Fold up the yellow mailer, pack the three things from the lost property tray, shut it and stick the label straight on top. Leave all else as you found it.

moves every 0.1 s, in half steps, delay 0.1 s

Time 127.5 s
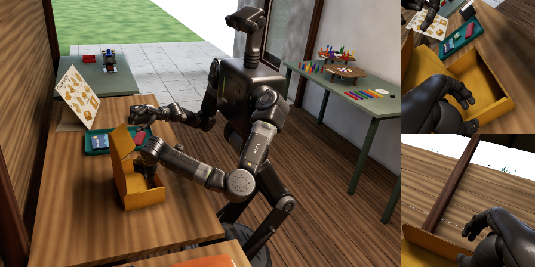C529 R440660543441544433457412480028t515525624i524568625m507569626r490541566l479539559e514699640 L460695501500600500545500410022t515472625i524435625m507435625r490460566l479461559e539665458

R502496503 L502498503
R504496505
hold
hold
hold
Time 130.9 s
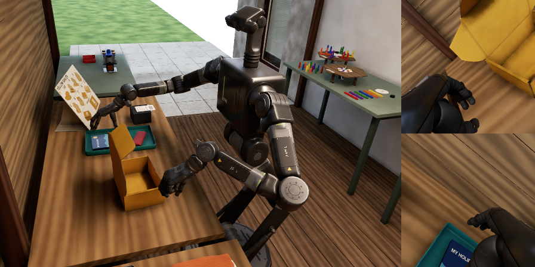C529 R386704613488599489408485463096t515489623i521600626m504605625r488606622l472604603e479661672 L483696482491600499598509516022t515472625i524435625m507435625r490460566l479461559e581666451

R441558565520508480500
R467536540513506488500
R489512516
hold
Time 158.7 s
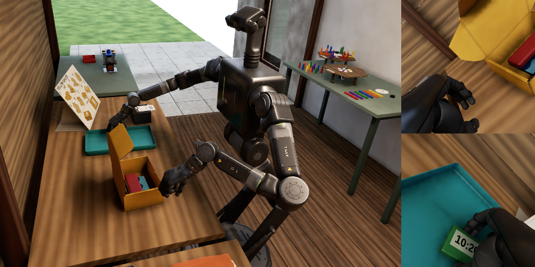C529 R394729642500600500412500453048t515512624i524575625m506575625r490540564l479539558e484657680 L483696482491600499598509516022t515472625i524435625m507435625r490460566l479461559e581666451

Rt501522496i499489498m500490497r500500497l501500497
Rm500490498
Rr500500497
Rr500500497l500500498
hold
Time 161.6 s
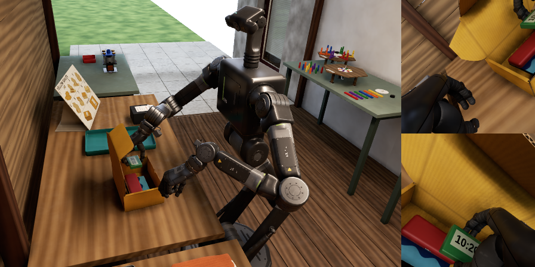C529 R437703538500600500409500460047t515513624i524575625m506575625r490543556l478542551e470675625 L483696482491600499598509516022t515472625i524435625m507435625r490460566l479461559e581666451

R493580465e521520472
R493560490t503522496e515516494
R497534502
R499524506
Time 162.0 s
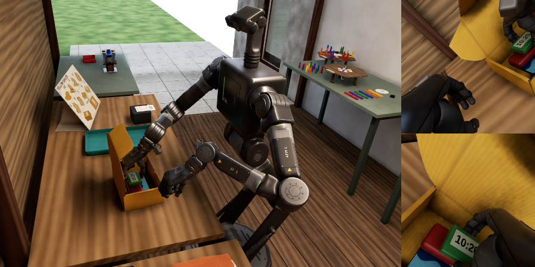C529 R438716528500600501409500459047t515513624i524575625m506575625r490543556l478542551e473678616 L483696482491600499598509516022t515472625i524435625m507435625r490460566l479461559e581666451

R500518503
hold
hold
hold
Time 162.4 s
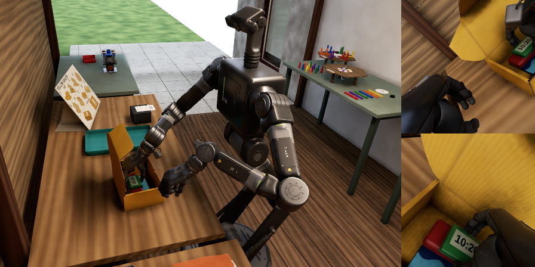C529 R438720528500600500409500459046t516513624i524575625m506575625r490543556l478542551e474679617 L483696482491600499598509516022t515472625i524435625m507435625r490460566l479461559e581666451

hold
hold
R501500504t501521496m499490497
R499500506
R499500506
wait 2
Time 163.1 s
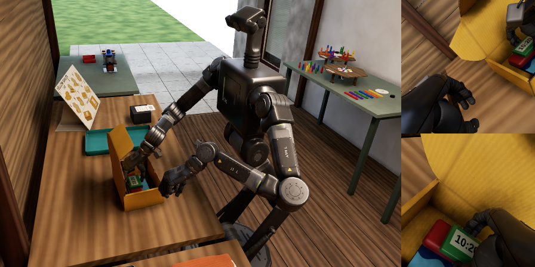C529 R438720529500600500409500459046t516513624i524575625m506574625r490543556l478542551e474679617 L484696482491600499598509516022t515472625i524435625m507435625r490460566l479461559e581666451

Rt500516498i500492499m500493498
Rt500506500i500497500m500497500
Rt500499500i500501500m500501500
Rt500499500i500501500m500501500
Rt500499500i500502500m500502500
Rt500498500i500503500m500503500
Rt500495500i500507500m500508500r500499501l500499501
Rt499495500i500508500m500511500r500499502l500500503
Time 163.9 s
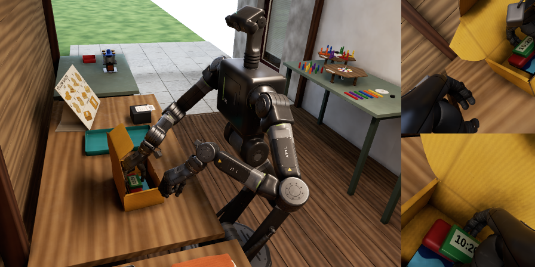C529 R438720529500600500409500459053t516510624i524578625m506577625r490543556l478542551e474679617 L483696482491600499598509516022t515472625i524435625m507435625r490460566l479461559e581666451

Rt499498500m500507500r500498506l501498505
Rt499502500r500499504l500499503
Rr500497504l501498505
Rr500499505
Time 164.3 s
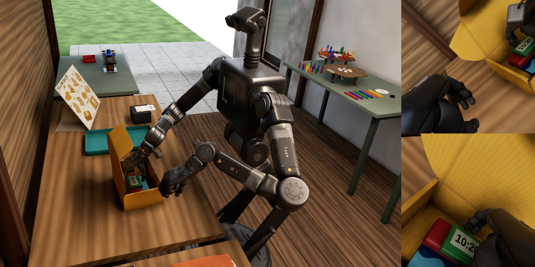C529 R438720529500600500409500459062t515507624i524585625m506585625r490541561l478540555e474679617 L483696482491600499598509516022t515472625i524435625m507435625r490460566l479461559e581666451

Rl501499503
Rm501501501l500500502
Rl500500501
Rr500500501
hold
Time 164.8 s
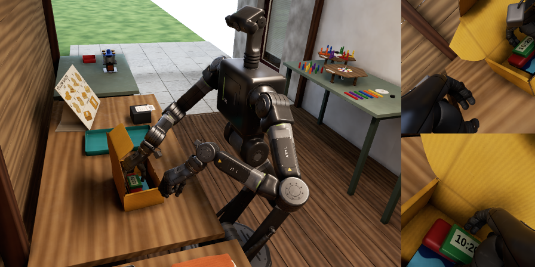C529 R438720529500600500409500460061t515508624i524585625m507585626r490540565l478539559e474679617 L483696482491600499598509516022t515472625i524435625m507435625r490460566l479461559e581666451

R501492502t500503500i500497500m500497499 Lt500502500i500497500m500497500
R501454504497502500500t500509500i500492500m500491499 Lt500505500i500495500m500494500
R500414513493502498500t500512500i500488500m499488499 L497498500503498500500
R496406548478506494500t500512500i500489500m500488500 L481494494518492507500
R494430588463510491500t500503500i499498500m500499500e504502615 L462490489535486516500
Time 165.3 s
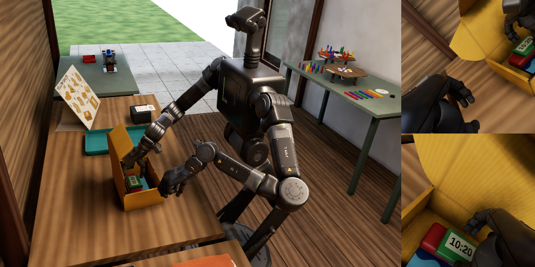C529 R438712529500600498408499460047t515515624i524578625m507578625r490540566l478539559e473678618 L483696482491600500598509516030t515476625i524430625m507430625r490460566l479461559e581666451

R491464617453514488500t500509498i499496499m500496499r500501498l500500498e528508657 L449488486544480522500
R491482627452514486500t500501500i500498500m500498500r499500500l501500500 L446486485545478523500
R492492629452514486500t500503500i500497500m500497500 L448488484546478521500
R490494630450514487500t501508499i500494499m500495499r500500499l500500499 L448490481546478521500
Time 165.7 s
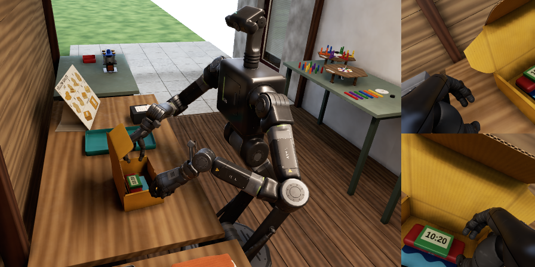C529 R437702548505595470405495469032t515524623i523571625m506572625r490540565l479539558e477678645 L474694480478595524594514531032t515477625i524430625m507429625r490460566l479461559e581669454

R485492626450512487500t500501500i500499500m500499500r500500501l500500501 L450492483547478522500
R474488615450512487500t500498500i500501500 L448494484545478523500
R442480576450512487500t499495501m500502501r500500501 L448494484545480523500
R410474533450514487500e492466526 L447494483547480522500
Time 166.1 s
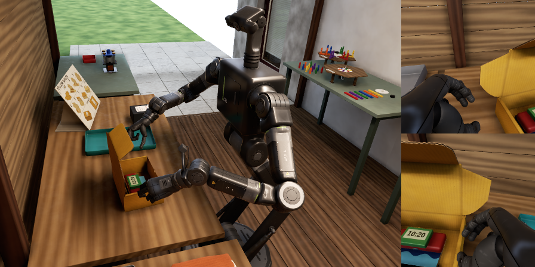C529 R434700571508579440402494479028t515526624i524569625m506569625r490540566l479539559e492671675 L463692478460578548586514549032t515477625i524430625m507429625r490460566l479461559e579676459

R388468502450514487500e465484487 L446494481547478522500
R385468487453514488500 L445496484546478521500
R387468483453514488500 L446496485546478521500
R396472481454514489500e465528441 L450496490543480520500
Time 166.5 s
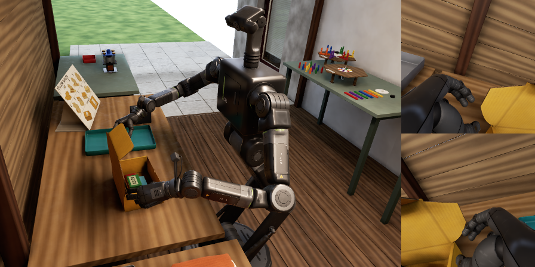C529 R415694574507554416401497490032t515523624i524571625m506570625r490540566l479539560e488666676 L451690475443553562576507564032t515477625i524430625m507429625r490460566l479461559e574684467

R440480473470510493500 L460496510528486514500
R491492462485504496500 L471496532
R521494454 L481494544501498502500
R526498455 L484496545
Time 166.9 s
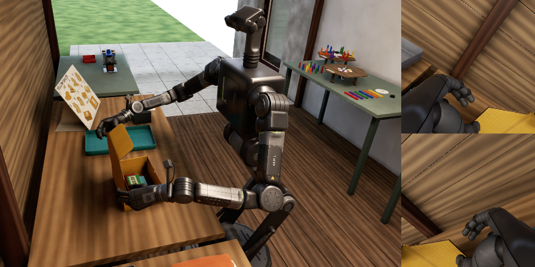C529 R401689569503534406400500496032t515523624i524571625m506570625r490540566l479539560e483670667 L442689477432534565570500572032t515477625i524430625m507429625r490460566l479461559e568690475

R517498470 L492498529
L497500512
hold
hold
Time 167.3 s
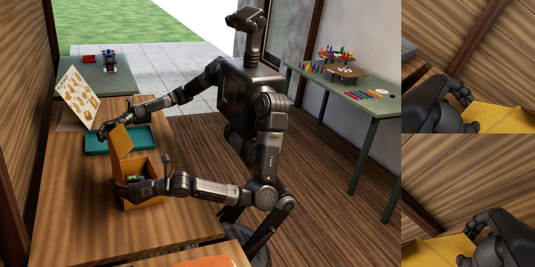C529 R404689563503534406400500497032t515523624i524571625m506570625r490540566l479539560e483673663 L440689483432534565569500572032t515477625i524430625m507429625r490460566l479461559e565693480

R503498500 L502498499
Rt500506500i500496500m500495500 Lt500494500i500505500m500505500
hold
Ri500496500m500495500 Lt500494500i500505500m500505500
Rt500504500i500496500m500495500 Lt500495500i500505500m500505500
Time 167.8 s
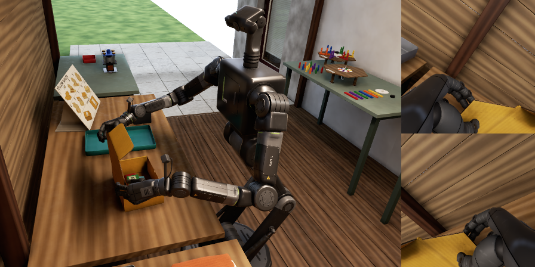C529 R404689563503534406400500497024t515528624i524567625m506566625r490540566l479539560e483673664 L440689483432534565569500572023t515472625i524434625m507433625r490460566l479461559e565693480

Rt500504500i500496500m500495500 Lt500496500i500505500m500505500
Ri500496500m500495500 Lt500496500i500505500m500505500
Rt500504500i500496500m500495500 Lt500495500i499505500m500506500
Rt500504500i500496500m500495500 Lt500495500i499505500m500506500
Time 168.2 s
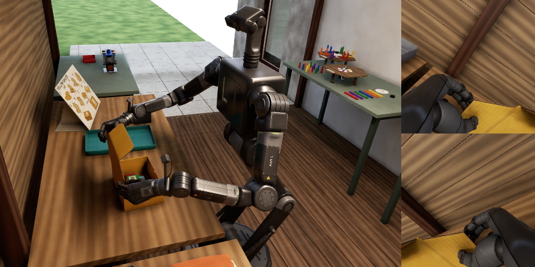C529 R404689563503534406400500496015t515532624i524563625m506561625r490540566l479539560e483673664 L440689483432534565569500572013t515467625i524439625m507439625r490460566l479461559e565693480

Rt500504500i500496500m500495500 Lt500495500i500505500m500506500
Rt500504500i500495500m500495500 Lt500495500i500505500m500506500
Rt500504500i500495500m500495500 Lt500494500i500505500m500506500
Rt500504500i500495500m500495500 Lt500498499i500503500m499501499
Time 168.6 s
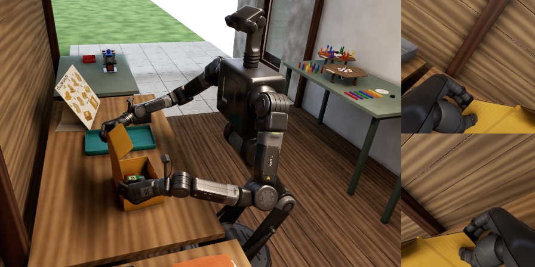C529 R404689563503534406400500496005t515536624i524558625m507555626r490540566l479539560e483673664 L440689483432534565569500572003t515463625i524445626m507445626r490460566l479461559e565693480

Rt499500500i500495500m500500499 Lt501491496i499503498m499504497r500500499l500500499
Rt500499500i500495500 Lt502484493i498506497m499508495r500500497l500500497
Rt500506498i500499499m499495498l500500499 Lt503479491i498507496m499510494
Rt501514496i499496498m499491497r500500497l500500498 Lt502481493m499510495r500500497l501500497
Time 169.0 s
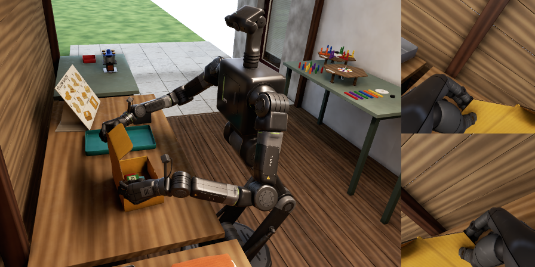C529 R404689563503534406400500496002t515536625i524553626m507555625r490540566l479539560e483673664 L440689483432534565569500572000t515461624i523447625m506446625r490460564l479461558e565693480

Rt502521492i498494496m499489495l501500497 Lr500500497l501499497
Rt502521492i498492497m499489495r500500497
Rr500500497l501501497 Lr500500497l500499498e506488478
Ri498492497r500500497 L502498499r500500497l500500498e513470450
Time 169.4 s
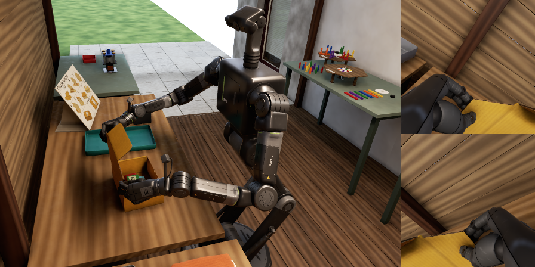C529 R404689563503534406400500496000t515540624i524553625m506553626r490540563l479539557e483673664 L440689483432534565569500572000t515460624i523447625m506446625r490460560l479460554e565693480

Rm499488494l501500498 Le514456432
Rr500500497l500500498 Lr500499498l500499498e510452430
Le506452435
Rr500501497l500500498 Le502452443
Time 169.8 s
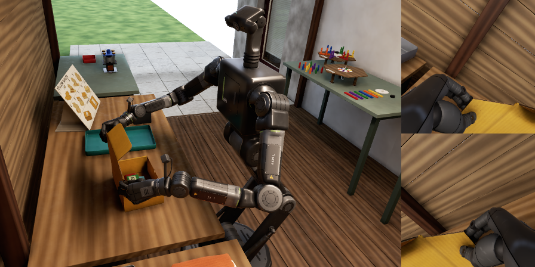C529 R404689563503534406400500496000t515540624i523552625m506553626r490540560l479540554e483673664 L440689483432534565569500572000t515460624i523447625m506446625r491460558l479460552e567686469

L503498500r499499499l500499499e501454452
Rr500501498l500501498 Le497456457
Le497460462
Lt502483493m499511494r500498499e495462466
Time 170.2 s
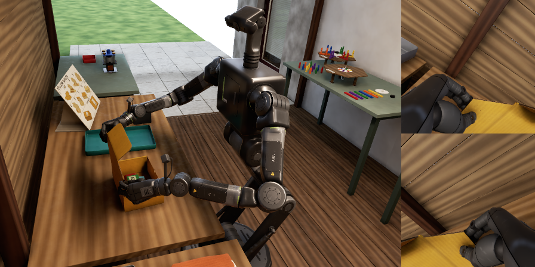C529 R404689563503534406400500496000t515539624i523552625m506553626r490541557l478540552e483673664 L440689483432534565569500572000t515460624i523447625m506446625r490459557l478458551e567677459

Rr500501499l500501499 L501498502e494466472
R514500502502508499500 L510498510500494500500e508500501
R528500504500518500500 L522500519500482500500e525542536
R540500507500528500500r499502499 L533500527503472500500
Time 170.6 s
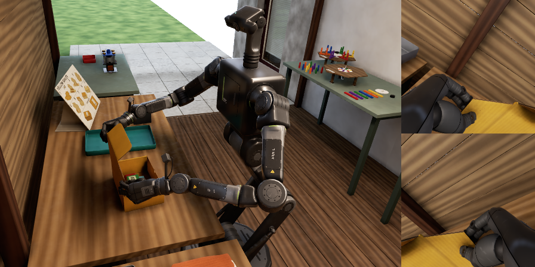C529 R405689563501534406400500500000t515540624i523552625m506553626r490542556l478541551e484674663 L441689484430534563567500574000t514460624i523447625m505446625r490457556l478458551e566671454

R548500504500534500500 L535500533503464500500
R552500499499540498500 L533500540500460500500
R551500491497542500500 L528500547500458500500
R552500486497542500500e621568381 L521500552501460502500
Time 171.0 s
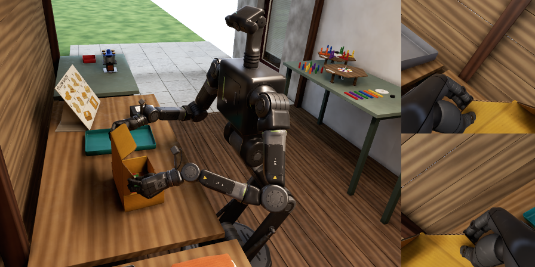C529 R413689565479535409403500523000t514540624i523552625m506553626r490543556l478541551e503692653 L447689489417535544547501588000t514459624i523447624m505446625r490457556l478458551e573686470

R550502480500540500500e607546386 L515502554503462500500
R548502474500538500500e596528392 L508502554503462500500e482546622
R544504469499534498500e584514399 L504504555502466499500e475530599
R541506464499530498500e574504409 L497506555500470500500t501483493i498508497m500508496e468518574
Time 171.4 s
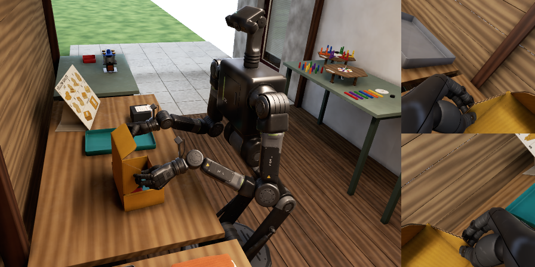C529 R421690561455534418412500548000t515539624i523553625m506552625r490543556l478541551e524702631 L450689497408534521523500597000t515460624i523447624m505448624r490457556l478458551e573699494

R539508458499524498500m500491496e563498420 L492508556502474499500e465512557
R539512458500518500500e549496445 L494512552502482499500e470506540
R534520472t500520492i498491496m499488494e530498490 L503520540502492499500e495504524
R534528485e516500528 L514530532e517502512
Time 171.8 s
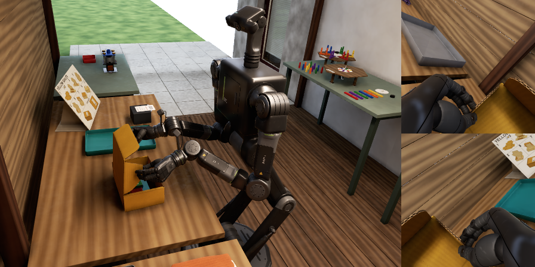C529 R427691557441534427422499563002t517539625i524556626m508556627r490543556l478541551e537702616 L450690505406533505505501600002t515462624i523444625m505445625r490457556l478458551e567701506

R532536496e510502550 L519538528
R530542497t499518493e508502554 L521544524
R529548498m498483492e505500554 L518548521
R524550499e501498554 L518550517
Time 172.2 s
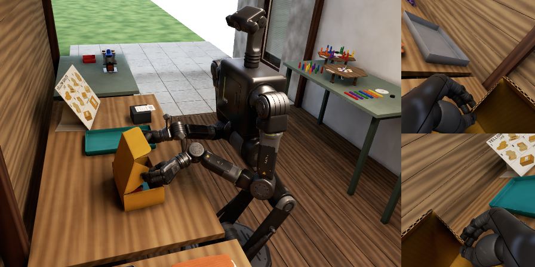C529 R433696559440533428423499564003t515539624i524558626m507557627r490543556l478541551e541702621 L455696508406533503504501600003t515461624i524442626m505444625r490457556l478458551e572702508

R518550501e494498555 L516550511
R509544506e485498554 L512544503
R502530509499492496500t502518493i497484494e477498555 L508532494502508496500
R496518508499490496500e473496548 L504518489t501484494i497515494m500512494
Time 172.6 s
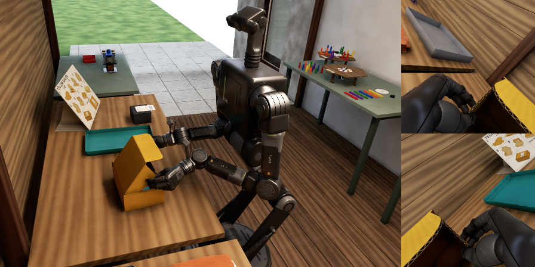C529 R436704561440533427422499563001t513540624i524557626m505555627r490543556l478541551e542702630 L459704509406533504505501600001t513460623i524443626m505445625r490457556l478458551e578702508

R495510504e481496532
Re489498516
L498508501502504496500t503483494i498512496
Rt504520492i496488495m501487492
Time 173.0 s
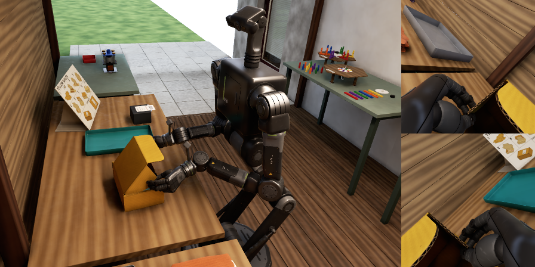C529 R436705562442533425421500561001t513538624i525555625m505554627r490543556l478541551e539701636 L460705508406533506507501600001t513461624i523445625m505446625r490457556l478458551e579701506

hold
Rt503517494i497490496m500489494
Rt498507498i499497499m497494498e490498510
Rt497500500i501501500m496500500e485498516
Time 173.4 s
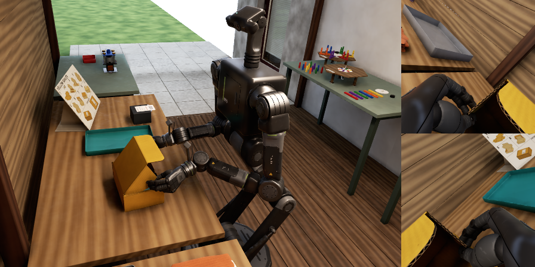C529 R436706563442534426421500561001t516538624i524554625m509554626r490543556l478541551e539701636 L460705508406533507507501600001t514461624i523445626m505446625r490457556l478458551e580701505

Rt498499500i501502500m497501500
Rt498499500i501502500m498502500
R498500497500498500500t499498499i500503500m499503500
Rt499496500i500505500m499505500
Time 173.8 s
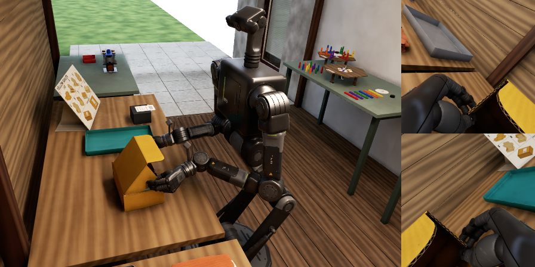C529 R436706562443534425420501560005t514536625i525557625m505556626r490543556l478541551e537701638 L460705508406533507507501600001t514461624i523445626m505446625r490457556l478458551e580701505

R498500497t500490500i500510500m500512499r500499502l500499501
Rt501485500i499517499m501515499r500498506l501498505
Rt501482500i499517500m501517499r500498504 Li498512494m500510495
Rt501486500i499513500m501514500r500498507
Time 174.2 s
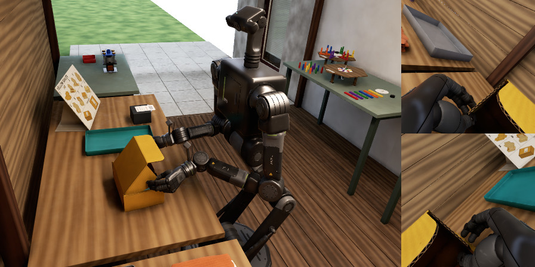C529 R436706562444534425420500560029t514525624i525570625m506569626r490542559l478540554e537701638 L460705508406533507507501600001t514462624i523445626m505446625r490457556l478458551e580701505

Rl501500505
Rr500499505
Rr500500502l500499502
Rr500500501l500500501
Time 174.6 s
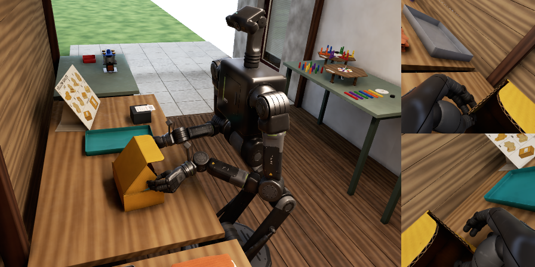C529 R436706562444534425420500560050t515514624i524579625m506580626r490540565l479539559e537701638 L460705508406533507507501600001t514462624i524445625m505446625r490457556l478458551e580701505

hold
Ri499500500r500500501
Re492498509
hold
R497498500e484498515
Re482498516
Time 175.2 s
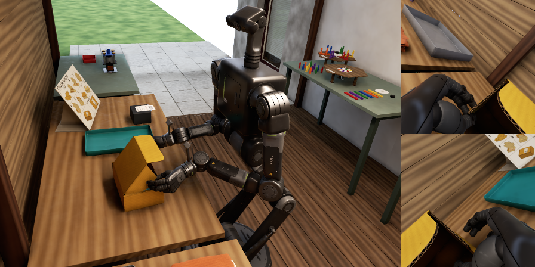C529 R436706562443534425420500560051t515514624i523580625m506580626r490540566l479539559e536701639 L460705508406533507507501600001t514462624i524445625m505446625r490457556l478458551e580701505

hold
Li496513495
hold
R500498500
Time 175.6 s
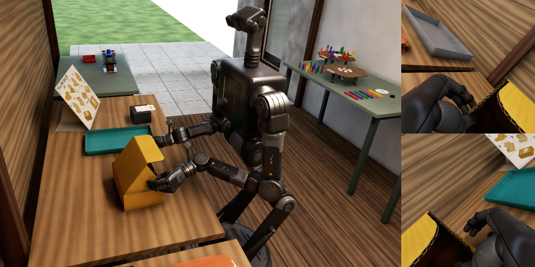C529 R436705562444534425420500560051t515514624i523580625m506580626r490540566l479539559e534700641 L460705508406533507507501600001t514462624i524445625m505446625r490457556l478458551e580701505

R516496508
R538492517
R552490523e546488531
R553488527e543486537
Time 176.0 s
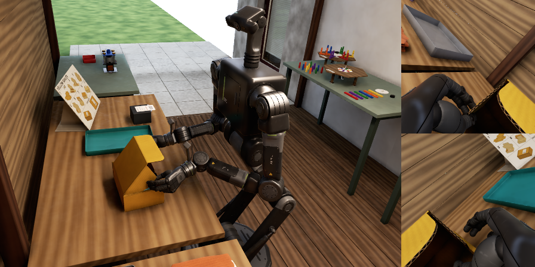C529 R439705564444534425420500560051t515514624i523580625m506580626r490540566l479539559e537700642 L460705508406533507507501600001t514462624i522445625m505446625r490457556l478458551e580701505

R526478541512488496500
R492464556528472494500
R469442556538458491500
R470430540540456490500e336406629
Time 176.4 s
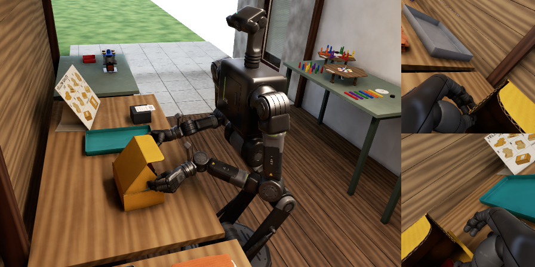C529 R446701571450541424415497553051t515514624i523579625m506580626r490540566l479539559e536695657 L460705508406533507508501600001t514462624i522445625m505446625r490457556l478458551e579701505

R475416516542456489500
R479414498543456490500
R484414482543456490500 Lt500482493i498512495
R486414475543456490500
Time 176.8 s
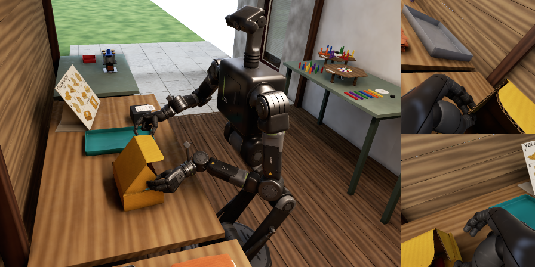C529 R442686577477565428403493525051t515514624i523579625m506580626r490540566l479539559e504677676 L460705508406533507507501600001t514462624i522445625m505446625r490457556l478458551e580701505

R493424458542456489500
R500436440542456489500
R508456421540456490500
R514472409540456490500e400468380
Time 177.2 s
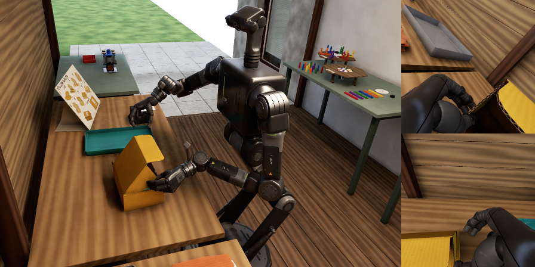C529 R441672570501584446400498494051t515514624i523579625m506580626r490540566l479539559e480665669 L460705508406533507507501600001t514462624i522445625m505446625r490457556l478458551e580701505

R517486407540456490500e413460378
R518490408540458490500
R515494436528470494500
R507496470513486498500
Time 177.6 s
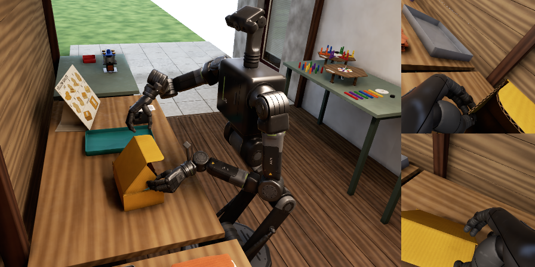C529 R444669554520595475407511466051t515514624i523579625m506580626r490540566l479539559e461658645 L460705508406533507507501600001t514462624i522445625m505446625r490457556l478458551e580701505

hold
hold
hold
hold
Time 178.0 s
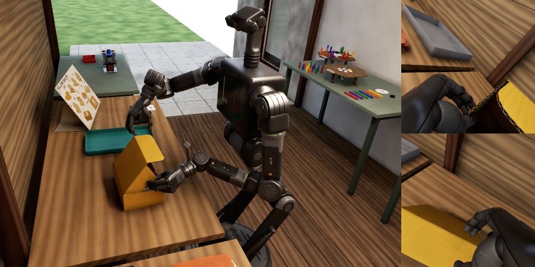C529 R445669551523596482409514460051t515514624i523579625m506580626r490540566l479539559e459656639 L460705508406533507508501600001t514462624i522446625m505446625r490457556l478458551e580701505

R500498497
R499498496
R499498496
hold
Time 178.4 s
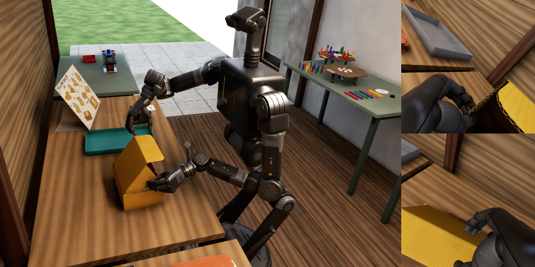C529 R445669550523596481409514461051t515514624i523579625m506580626r490540566l479539559e459656639 L460705508406533507508501600001t514462624i522446625m505446625r490457556l478458551e580701505

hold
R501514472507500492500t500499500i500502500m500501500
R502532443512500486500t500494500i500506500m500506500
R503542425517500482500
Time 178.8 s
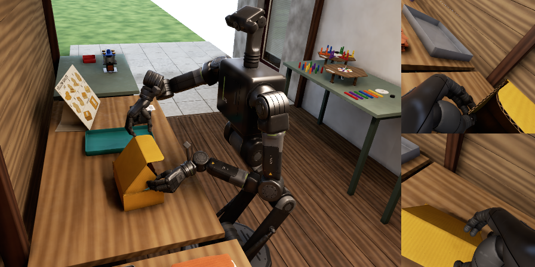C529 R445671547526595484410518461052t515513624i523580625m506581626r490540566l479539559e459656637 L460705508406533507507501600001t514462624i522446625m505446625r490457556l478458551e580701505

R504542429516500485500
R508538454 Lt499482493m501509496
R511536482503500500500
R514532499496500505500
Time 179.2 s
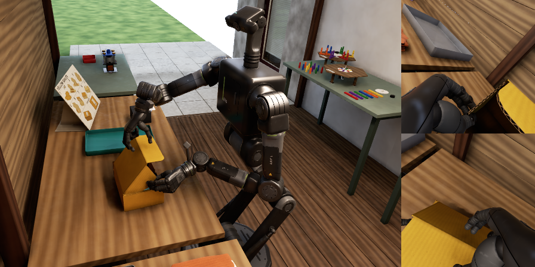C529 R447679536534594492412529463062t515508624i523585625m506586626r490540566l479539559e458657622 L460705508406533507508500600001t514462624i522446625m506446625r490457556l478458551e580701505

R514530502496500508500 Li499511496m499507497
R510518500
R504508499
Rm500499500
